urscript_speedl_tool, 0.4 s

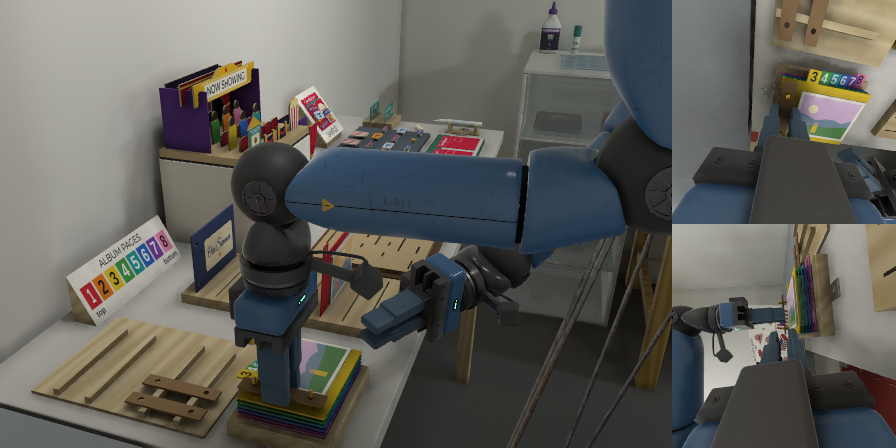R 48 437 657, -79 9 -60, -2 98 17, 13. L -56 439 558, 0 100 0, 33 0 94, 17. Base. Camera 509, 0 42 91, 100 0 0

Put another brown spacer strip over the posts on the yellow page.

speedl(in_tool([0.000, 0.000, 0.000, 0.00, 0.00, 0.00]), a=5) # right
rq_move(219) # right
speedl(in_tool([0.000, 0.000, 0.013, 0.00, 0.00, 0.02]), a=5) # left
rq_move(169) # left
set_base([0.000, 0.000, 0.000])
